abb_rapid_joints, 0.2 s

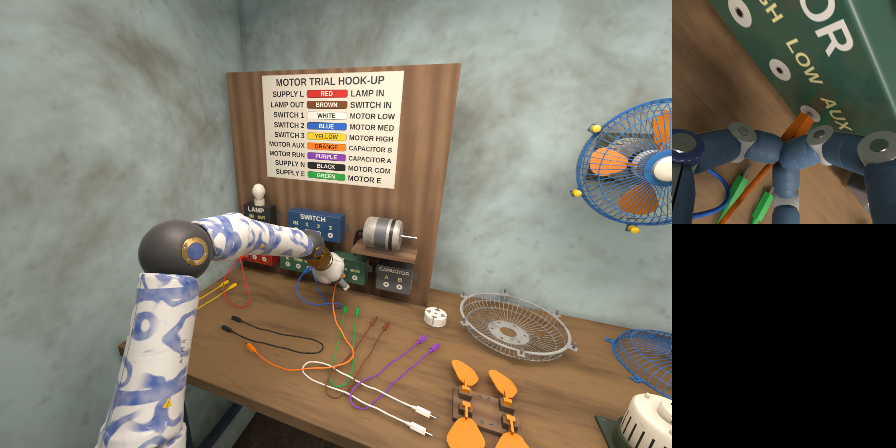R joints -27 26 -37 93 31 24 40, 700 -17 79, 69 -6 -73, 30 -89 35, 0, tips 0 -9 133, 4 3 130, -8 6 134. Torso joints 327. Base. Camera -65 -306 547, 88 35 -33, 37 -93 2
MoveAbsJ [-27.2,25.8,-36.8,93.0,31.4,24.3,39.6], vmax, fine, tool0;
g_MoveTo 0.1;
Set_thumb [0.0,-9.0,133.3];
Set_index [4.1,2.8,130.0];
Set_middle [-8.1,6.2,133.6];
Set_torso [326.7];
Set_base [0.0,0.0,0.0];

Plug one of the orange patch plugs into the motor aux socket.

MoveAbsJ [-24.9,24.4,-32.7,96.3,34.6,16.7,35.6], vmax, fine, tool0;
g_MoveTo 21.5;
Set_thumb [0.0,14.0,112.4];
Set_index [-17.9,-10.8,104.6];
Set_middle [18.9,-10.8,101.7];
Set_base [0.2,0.0,0.0];
